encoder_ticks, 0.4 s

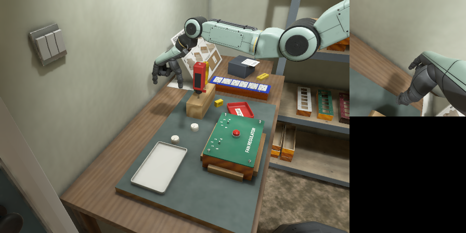R joints -49 45 50 8 -59 -14, 558 611 159, 0 0 -100, 49 87 0, 66, tips 19 -1 149, 20 116 150, 8 52 90, -14 49 80. Torso joints 743. Base. Camera -342 648 649, 80 -5 -60, -10 -99 -6
1493,2562,2615,2142,1377,1887,66,19,-1,149,20,116,150,8,52,90,-14,49,80,743,0,0,2048

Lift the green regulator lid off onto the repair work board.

1413,2494,2773,2084,1296,1985,43,20,16,149,20,99,150,8,52,89,-14,48,79,742,0,0,2048
